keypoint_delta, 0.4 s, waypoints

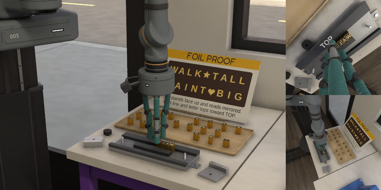R 36 533 1144, 1 100 0, 86 -1 -52, 27. Camera 587, 0 34 94, 100 1 0

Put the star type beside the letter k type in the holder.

R502497502496500501504500497
